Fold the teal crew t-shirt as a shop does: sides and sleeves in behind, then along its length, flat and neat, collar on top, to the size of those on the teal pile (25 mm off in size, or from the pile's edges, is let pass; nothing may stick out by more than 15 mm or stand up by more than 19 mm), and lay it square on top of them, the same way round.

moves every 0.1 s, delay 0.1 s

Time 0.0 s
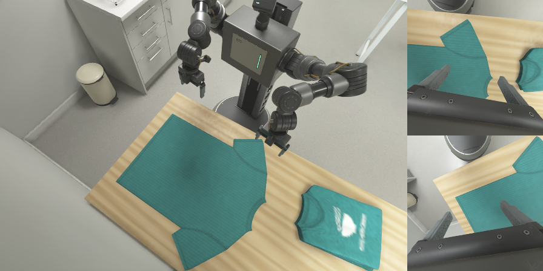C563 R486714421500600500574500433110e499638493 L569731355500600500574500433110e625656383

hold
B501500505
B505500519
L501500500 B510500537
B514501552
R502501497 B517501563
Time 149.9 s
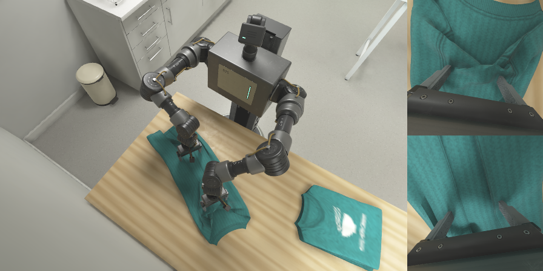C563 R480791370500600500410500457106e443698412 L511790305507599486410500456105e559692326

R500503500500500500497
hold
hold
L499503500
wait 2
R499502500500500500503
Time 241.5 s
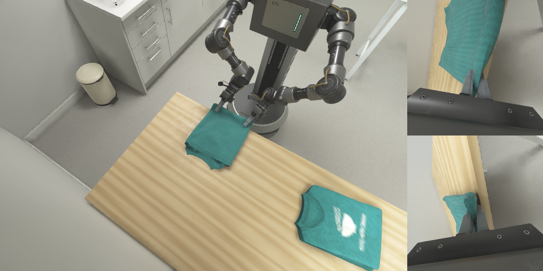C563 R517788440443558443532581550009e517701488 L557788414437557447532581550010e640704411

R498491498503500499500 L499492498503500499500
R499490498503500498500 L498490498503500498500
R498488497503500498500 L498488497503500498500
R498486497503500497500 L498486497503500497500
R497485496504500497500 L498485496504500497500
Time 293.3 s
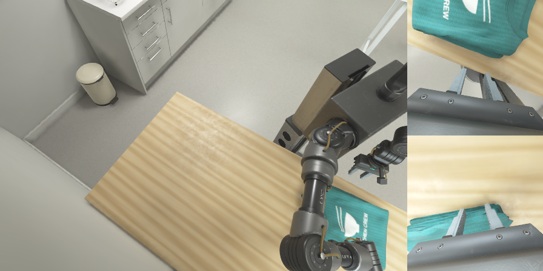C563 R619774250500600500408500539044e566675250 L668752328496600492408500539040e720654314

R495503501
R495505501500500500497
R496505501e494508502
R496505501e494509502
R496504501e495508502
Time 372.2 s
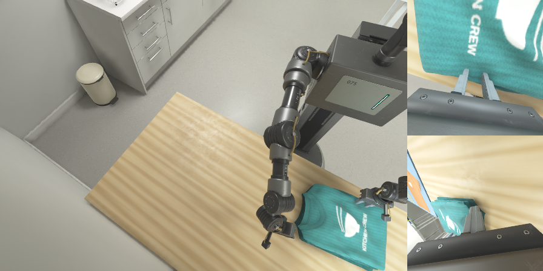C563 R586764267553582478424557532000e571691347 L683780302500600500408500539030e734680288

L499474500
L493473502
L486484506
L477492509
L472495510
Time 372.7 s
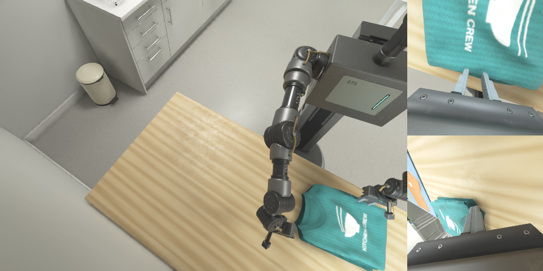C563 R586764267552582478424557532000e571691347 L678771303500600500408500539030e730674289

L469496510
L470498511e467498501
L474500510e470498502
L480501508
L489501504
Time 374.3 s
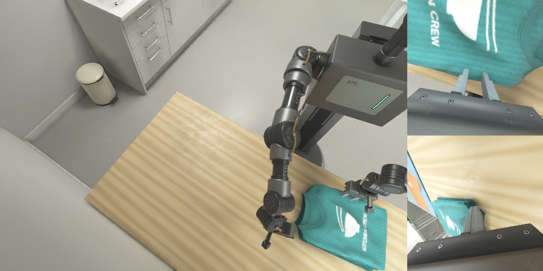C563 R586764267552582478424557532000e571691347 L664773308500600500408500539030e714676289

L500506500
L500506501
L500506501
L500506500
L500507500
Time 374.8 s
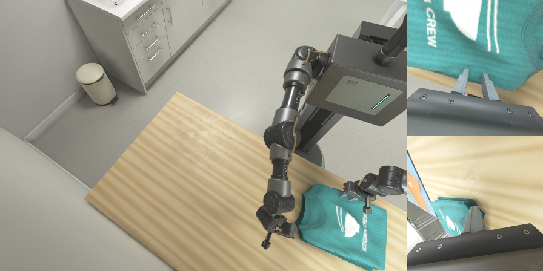C563 R586764267552582478424557532000e571691347 L664776308500600500408500539030e714678289

L500507500
L500506500
L500506500
L499506500
L500507500
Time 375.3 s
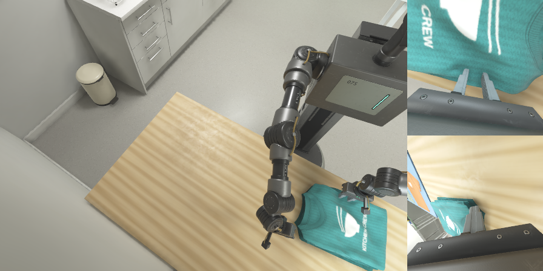C563 R586764267552582478424557532000e571691347 L664779308500600500408500539030e714681289

L500507500
L500508500
L500500500
hold
hold
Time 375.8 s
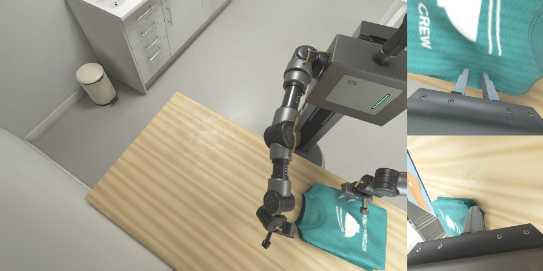C563 R586764267552582478424557532000e571691347 L664779308500600500408500539030e713681289

hold
hold
hold
L500486500
L499473500
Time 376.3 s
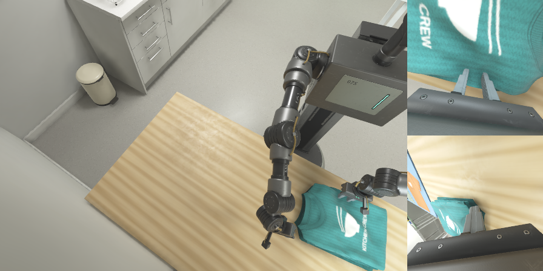C563 R586764267552582478424557532000e571691347 L664779308500600500408500539030e714680289

L494472503
L487484507
L479492510
L474495510501500499500
L471496512
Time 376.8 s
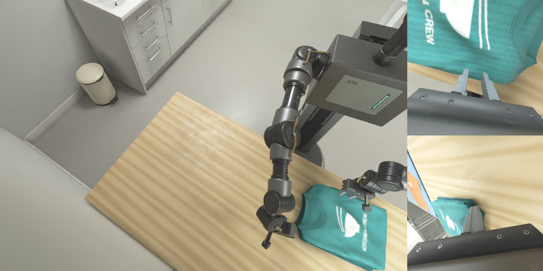C563 R586764267552582478424557532000e571691347 L658770311500600500408500539030e707674290

L471498512
L476500511
L481501508
L489501504
hold
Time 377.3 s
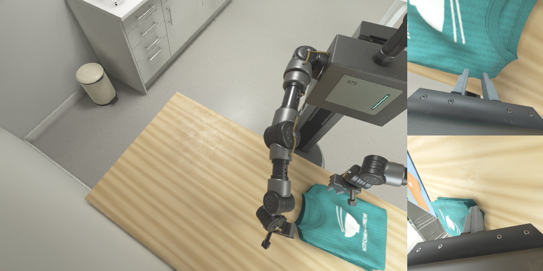C563 R586764267553582478424557532000e571691347 L647770316501600501408500539030e696675293

hold
hold
L500501500
L500504500
L500506500e499501500
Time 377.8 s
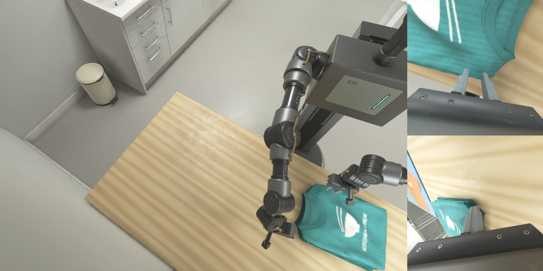C563 R586764267552582478424557532000e571691347 L646770316500600501408500539030e696675293

L500507500
L500506500
L500506501
L500506500
L500506500
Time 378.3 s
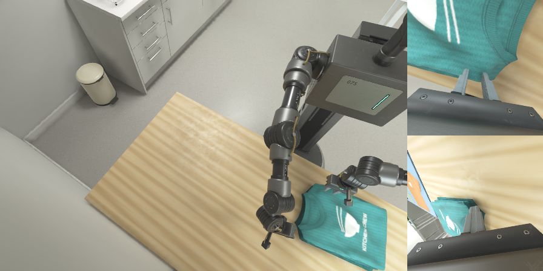C563 R586764267553582478424557532000e571691347 L646773316500600501408500539030e695677293

L500506500
L500506500499500501500
L500506500
L501507500
L501507500
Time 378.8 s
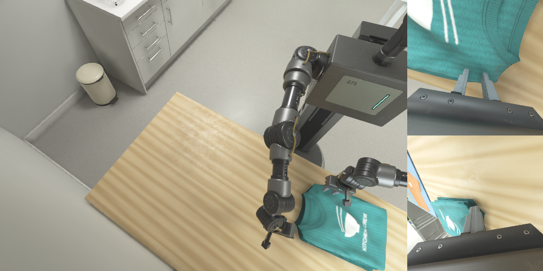C563 R586764267553582478424557532000e571691347 L646776316500600500408500539030e695680293

L500506500
L500506500
L500507500
L500507500
L500507500
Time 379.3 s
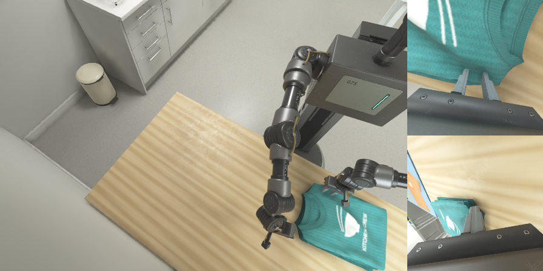C563 R586764267553582478424557532000e571691347 L646779316499600500408500539030e695682293

L501507500
L501509500
L500500500
hold
hold
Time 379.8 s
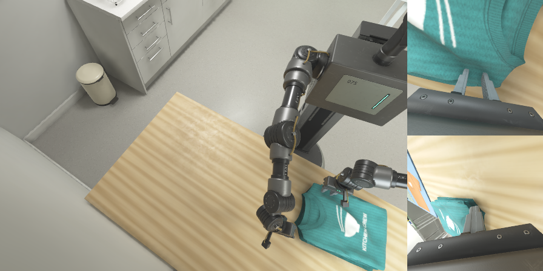C563 R586764267552582478424557532000e571691347 L646780316499600499408500539030e695682293

hold
hold
hold
L501486501
L501472499
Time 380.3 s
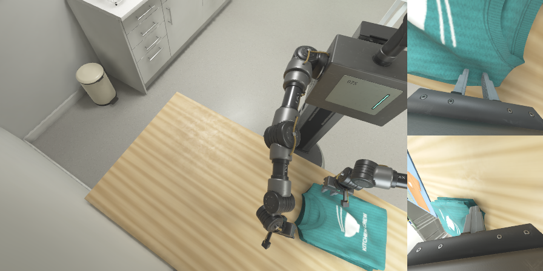C563 R586764267552582478424557532000e571691347 L646779316499600499408500539030e695682293

L501471493
L501482486
L501492479
L501495474
L501498475
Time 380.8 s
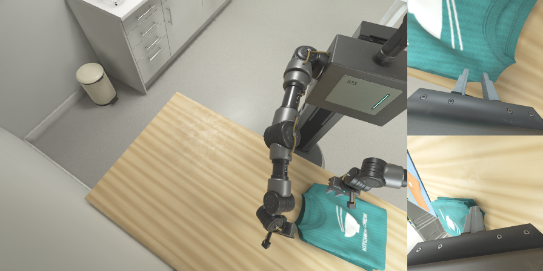C563 R586764267552582478424557532000e571691347 L646770310499600500408500539030e699675292

L501500479
L501501488
hold
hold
L500500500
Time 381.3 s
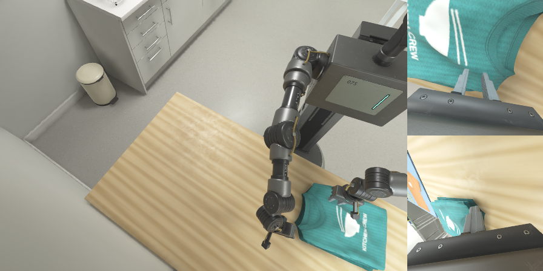C563 R586764267553582478424557532000e571691347 L647770303500600500408500539030e701675292

hold
L500501500
L500503500
L500506500
L500507500
L499507500
L499506499
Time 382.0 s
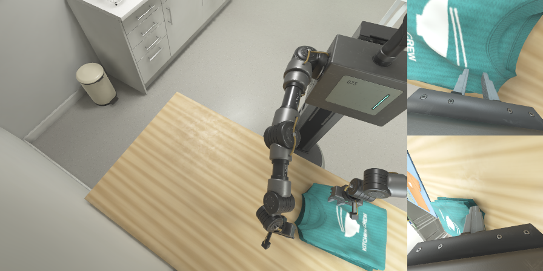C563 R586764267553582478424557532000e571691347 L647772303500600500408500539030e701677292

L500506499
L500506500
L500506500
L500506500
L500506500
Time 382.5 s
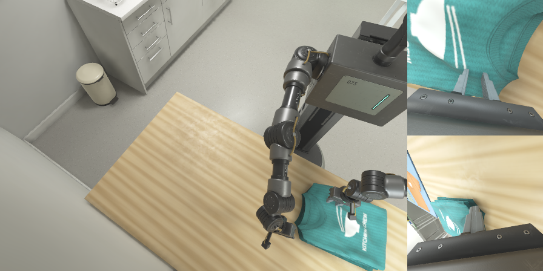C563 R586764267553582478424557532000e571691347 L647775302500600500408500539030e700679292

L500506500
L500506500
L500506499
L500507500
L500507500
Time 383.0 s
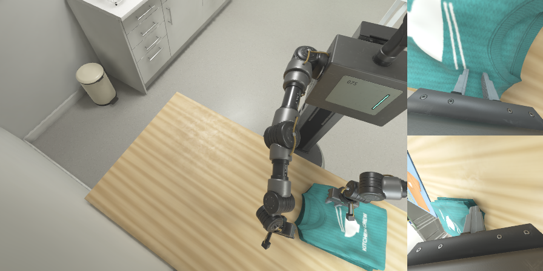C563 R586764267553582478424557532000e571691347 L647778302500600500408500539030e700681292

L500507500
L500506499
L500507500
L500508500
L500500499
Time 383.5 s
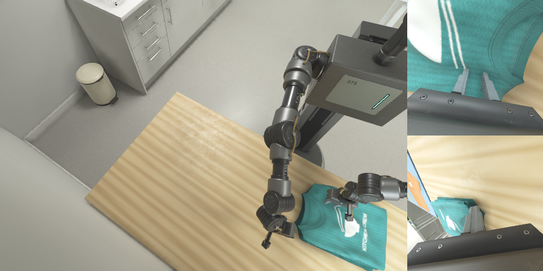C563 R586764267552582478424557532000e571691347 L646780302500600499408500539030e699683292

L500500500
hold
hold
hold
hold
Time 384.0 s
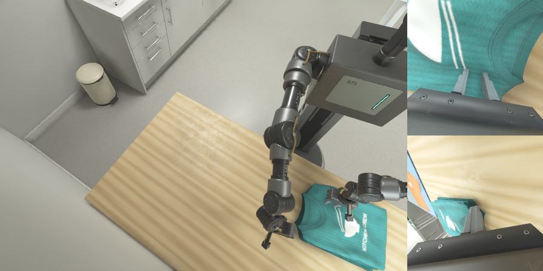C563 R586764267552582478424557532000e571691347 L646780302500600500408500539030e699682292

L500488500
L501477499
L505476496
L512486492
L518493487
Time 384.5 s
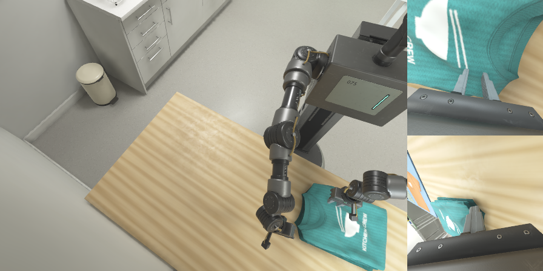C563 R586764267553582478424557532000e571691347 L648772301500600499408500539030e703677291

L522495483
L524497480
L524498481
L521500484
L516501488
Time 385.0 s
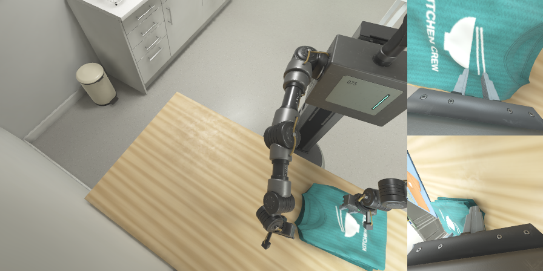C563 R586764267553582478424557532000e571691347 L659771292499600500408500539030e714676289

L509502493
hold
hold
hold
L500501501
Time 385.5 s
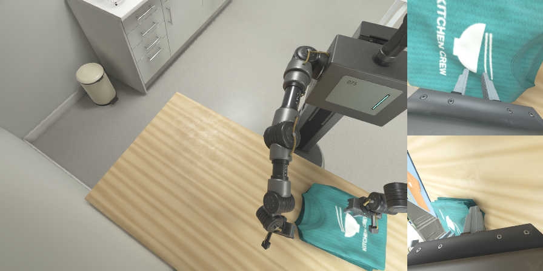C563 R586764267553582478424557532000e571691347 L661772290500600500408500539030e716676289

L500503501
L500506500
L500507500
L500506500
L500506500
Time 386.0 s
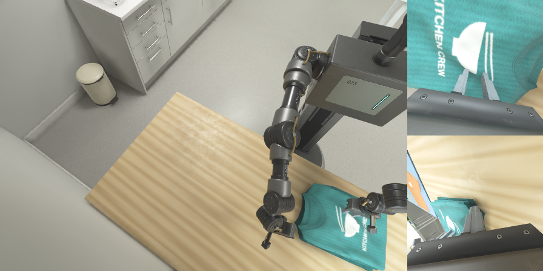C563 R586764267553582478424557532000e571691347 L661774290500600500408500539030e716678289

L500506500
L500506500
L500506500500500499500
L500506501
L500506501
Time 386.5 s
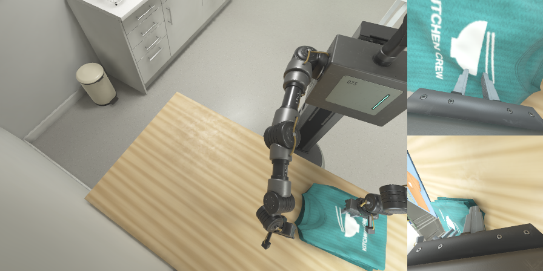C563 R586764267552582478424557532000e571691347 L661777290500600500408500539030e715679289

L500506500
L500507500e498501500
L500507500
L500506500
L500506500
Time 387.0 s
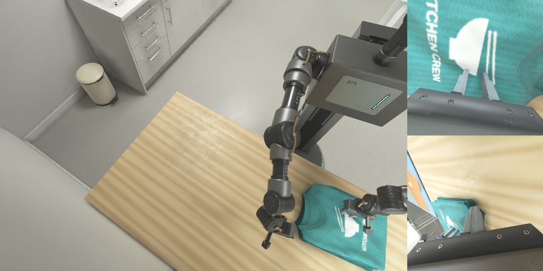C563 R586764267553582478424557532000e571691347 L661780290500600500408501539030e714681289

L501508500
L500500499
L500500500
hold
hold
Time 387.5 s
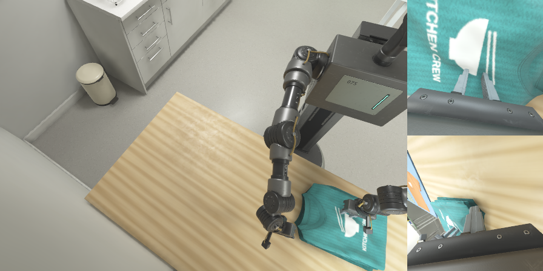C563 R586765267552582478424557532000e571691347 L661780290500600500408500539030e714681289

hold
hold
L500489500
L501477499
L505476495
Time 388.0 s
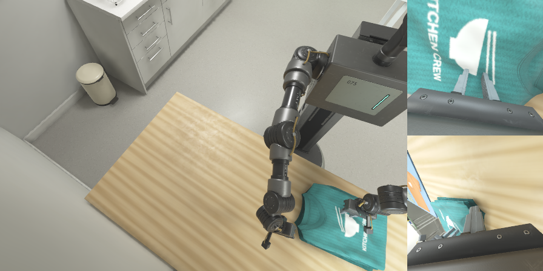C563 R586765267553582478424557532000e571691347 L661776290500600500408500539030e715678289

L510486491
L515493484
L518495479
L520497477
L520498478
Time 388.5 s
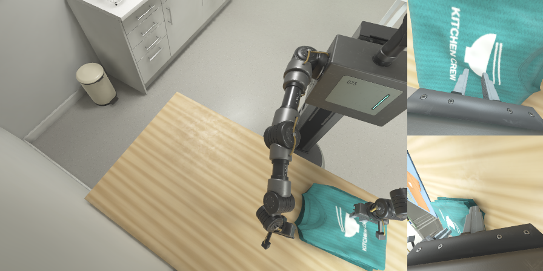C563 R586764267553582478424557532000e571691347 L668771283500600500408500539030e722675289

L517500482
L513501486
L508501491
hold
hold
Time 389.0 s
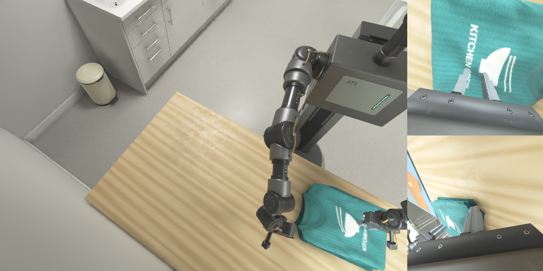C563 R586764267552582478424557532000e571691347 L674771276500600500408500539030e727675288

hold
hold
L500503500
L500505500
L500506500
L499506500
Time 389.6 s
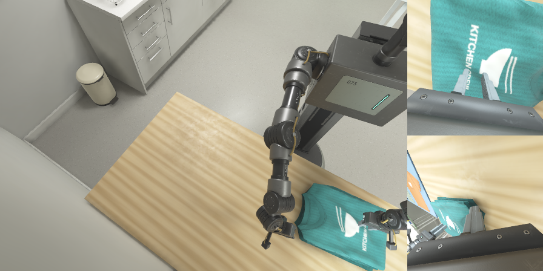C563 R586764267552582478424557532000e571691347 L674773276500600500408501539030e726676288

L499506500
L499507500
L500507500
L500506500
L500506500
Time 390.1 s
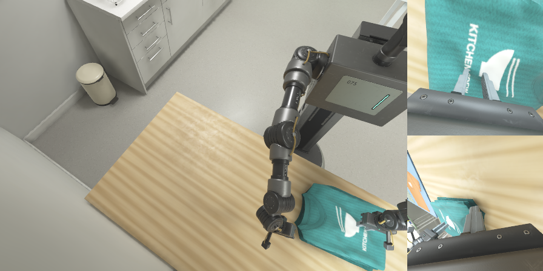C563 R586764267553582478424557532000e571691347 L673776276500600500408501539030e726678288

L500506499
L500506500
L500506500
L500506500
L500507500e497501500
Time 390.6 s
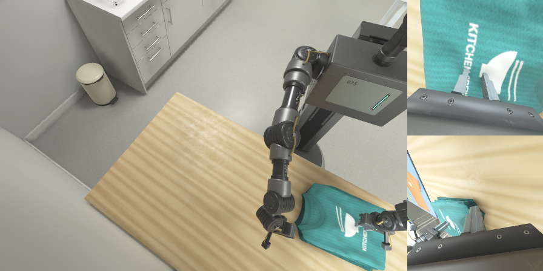C563 R586764267552582478424557532000e571691347 L673779276501600500408501539030e725680288

L500506500
L499506499
L500508499
L500509499501500500500
L500500500500500500500
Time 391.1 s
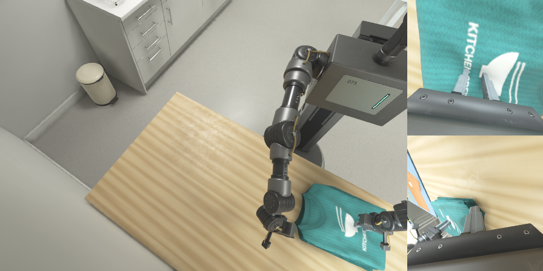C563 R586764267552582478424557532000e571691347 L673780276500600500408500539029e725681288

hold
hold
hold
L500501500
hold
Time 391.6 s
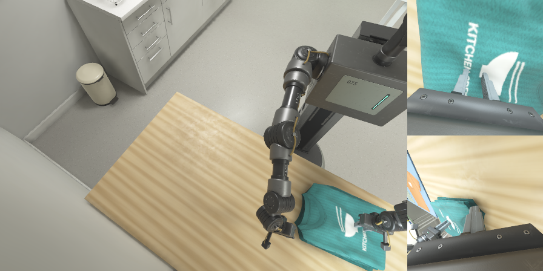C563 R586764267552582478424557532000e571691347 L673780276500600500408500539029e725680288

L500496500
L500484500
L503478501
L508482503
L516491507
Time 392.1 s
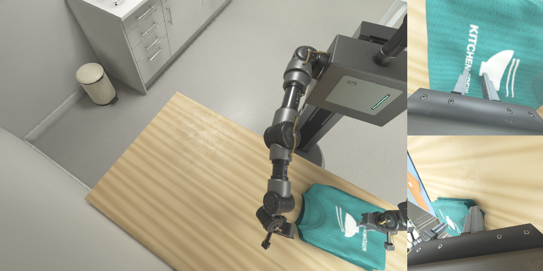C563 R586764267553582478424557532000e571691347 L674773276500600500408500539030e727676288

L524495510501500500500
L529496511
L531496512
L531498513
L531499513
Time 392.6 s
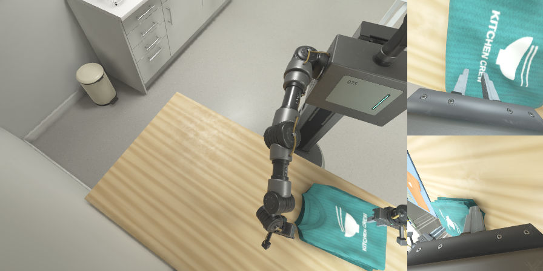C563 R586764267553582478424557532000e571691347 L687772281500600500408500539030e741675290

L528501512
L523501509
L515501506
L507501503
hold
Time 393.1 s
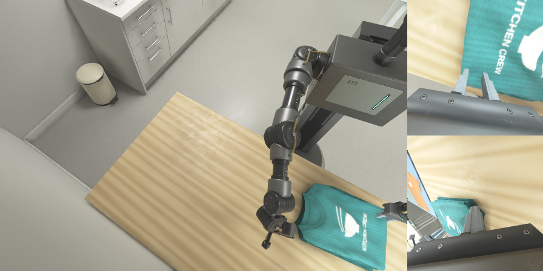C563 R586764267552582478424557532000e571691347 L697772285500600500408500539030e751675292

hold
hold
hold
L500502500
L500504500e499499500
L500506500
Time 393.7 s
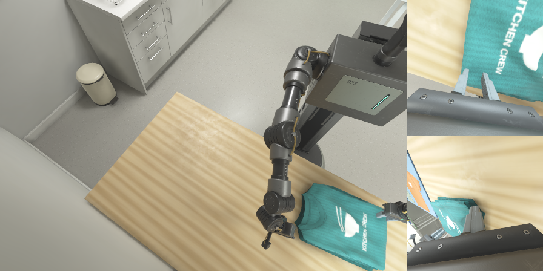C563 R586764267552582478424557532000e571691347 L697773285500600500408500539030e750675291

L500506500
L500506500
L500506500
L500506500
L500506500
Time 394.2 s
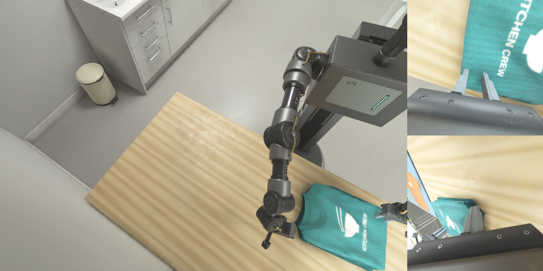C563 R586764267552582478424557532000e571691347 L697776285500600500408500539030e749677291

L500507500
L500507500
L500507500
L500506500
L500506500499500500500
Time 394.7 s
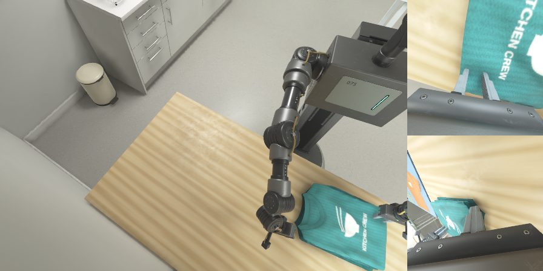C563 R586764267552582478424557532000e571691347 L697779285500600500408500539030e749679291

L500507500
L500508501
L500509500
L500500500
hold
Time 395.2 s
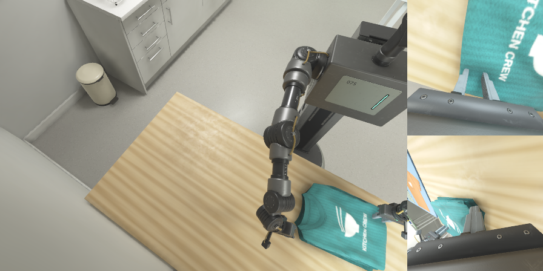C563 R586764267552582478424557532000e571691347 L697780285500600499408501539030e749680291

hold
hold
hold
hold
L500491501
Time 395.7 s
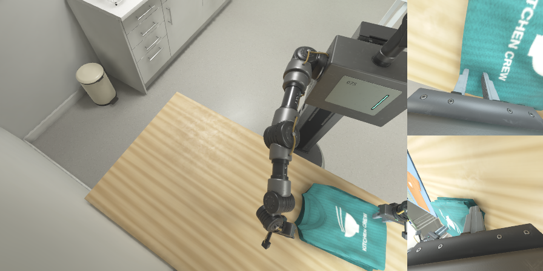C563 R586764267553582478424557532000e571691347 L697779285500600499408500539030e749679291

L500481500
L498480495
L496486490
L493493485
L492496482
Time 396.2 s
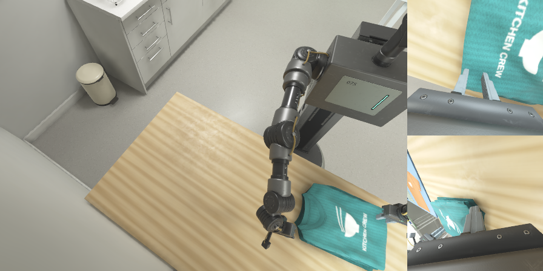C563 R586764267552582478424557532000e571691347 L696773282500600500408500539030e749675291

L492499482
L494501485
L496501491
hold
L500500500
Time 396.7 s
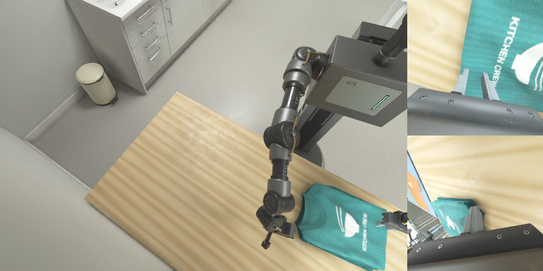C563 R586764267552582478424557532000e571691347 L693773276500600500408500539030e745676290

hold
hold
L500501500
L500504500
L500506500
L500507500
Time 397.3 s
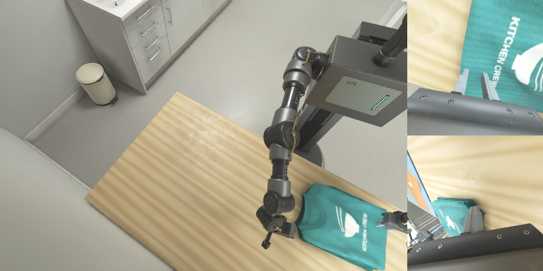C563 R586764267553582478424557532000e571691347 L693773276500600500408500539030e745676290

L500506500
L500506500
L500506500
L500506501
L500506501
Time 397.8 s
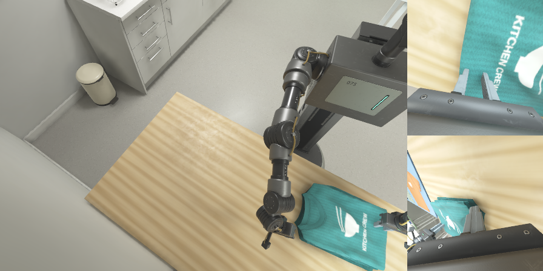C563 R586764267553582478424557532000e571691347 L693777276500600500408500539030e745678290

L500506500
L500507500
L500507500
L500506500
L500506500
